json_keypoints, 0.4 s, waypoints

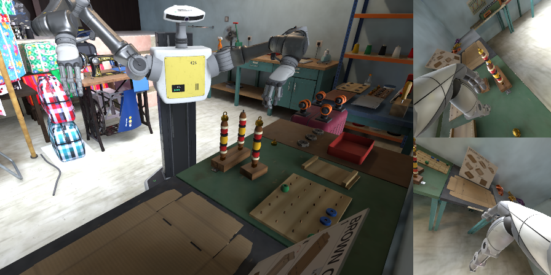R 424 -472 1079, 0 0 -100, 100 0 0, 104, tips 9 -10 133, 25 112 135, 7 113 135, -11 113 131. L 603 211 1009, 0 0 -100, -49 87 0, 38, tips 14 -24 134, 26 -78 135, 7 -78 135, -11 -43 71. Base. Camera 1362 -344 1305, -84 32 -44, 35 94 1
{"right": {"points": [423.9, -472.6, 1198.9, 361.8, -472.3, 1079.1, 485.5, -472.3, 1078.8], "thumb": [8.8, -10.0, 133.1], "index": [24.9, 112.3, 134.9], "middle": [6.5, 112.7, 135.3], "ring": [-11.4, 113.1, 131.3]}, "left": {"points": [602.5, 211.4, 1128.5, 588.7, 236.2, 1008.4, 616.8, 185.7, 1008.6], "thumb": [14.2, -23.7, 134.0], "index": [26.0, -77.9, 135.1], "middle": [6.7, -77.6, 134.8], "ring": [-10.6, -43.3, 71.1]}, "base": [0.0, 0.0, 0.000]}

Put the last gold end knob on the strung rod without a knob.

{"right": {"points": [424.2, -472.1, 1199.1, 361.8, -471.9, 1079.4, 485.5, -471.9, 1078.8], "thumb": [8.8, -9.9, 133.1], "index": [24.9, 112.2, 134.9]}, "left": {"points": [577.9, 280.0, 980.1, 554.2, 295.4, 859.9, 602.6, 263.5, 860.2], "thumb": [13.8, -23.5, 134.0], "ring": [-10.6, -43.7, 70.4]}}
